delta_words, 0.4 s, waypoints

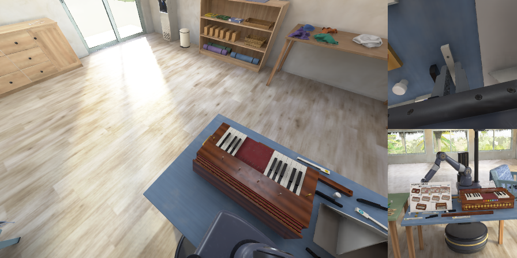R 709 748 -223, 6 100 -5, 59 1 81, 12. Base. Camera 775, 0 78 63, 100 0 0

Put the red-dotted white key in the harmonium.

R left 3 up 135 away 2 ccw 9 close 12 B500500500
